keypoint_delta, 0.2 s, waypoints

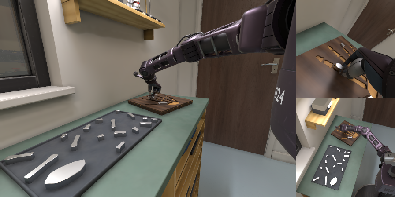R 20 212 831, -13 99 10, 63 0 78, 3, tips 13 27 105, 14 48 106, 5 37 59, -8 34 52, -17 34 47. Base. Camera 260, -1 26 97, 100 2 0

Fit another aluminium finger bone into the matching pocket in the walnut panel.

R499508500503500505498500497t501505499i501494499m500500500r500500501l500500500 B500500500
